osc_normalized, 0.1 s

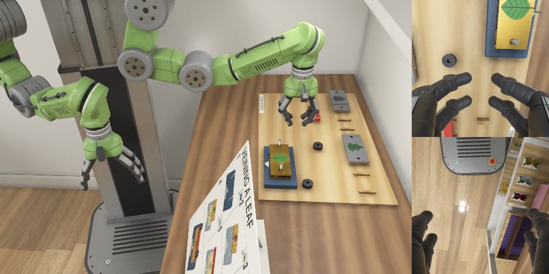R 316 38 92, 0 0 -100, 0 100 0, 126, tips 18 -74 147, 18 74 147, -18 74 147, -18 -74 147. L 176 587 106, 1 -1 -100, -22 -97 1, 26, tips 18 22 145, 18 -20 145, -18 -20 145, -18 20 145. Base. Camera 1057 242 755, -79 6 -61, 12 99 -7

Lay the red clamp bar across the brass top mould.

[0.000, 0.000, 0.000, 0.000, 0.000, 0.000, -1.00, 0.000, 0.000, 0.000, 0.000, 0.000, 0.000, 0.000, 0.000, 0.000, 0.000, 0.000, 0.000, -0.136, 0.108, -0.004, 0.003, 0.003, -0.006, 0.46, 0.000, 0.000, 0.000, 0.000, 0.000, 0.000, 0.000, 0.000, 0.000, 0.000, 0.000, 0.000, 0.000, 0.000, 0.000]
